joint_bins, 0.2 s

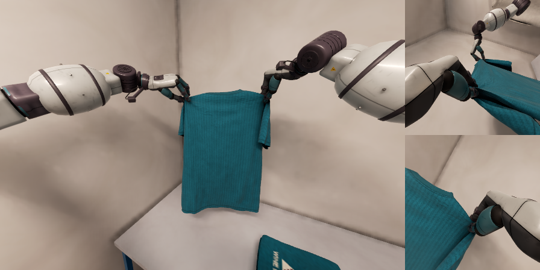R joints 111 34 -63 87 -118 62 -147, 832 -56 799, 52 22 -83, 76 33 56, 0, tips 21 48 154, 30 63 155, 4 59 153. L joints 143 64 -112 88 -18 40 92, 740 300 795, 72 -39 -57, 1 83 -55, 0, tips 24 -48 154, 31 -67 156, 6 -60 153. Torso joints 557. Base. Head 17 14. Camera 134 28 787, 93 29 -25, 30 -96 0

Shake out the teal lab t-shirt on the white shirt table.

128 128 128 129 128 128 128 0 128 128 128 128 128 128 128 128 128 128 128 128 129 128 128 128 0 128 128 128 128 128 128 128 128 128 128 128 128 128 128 128
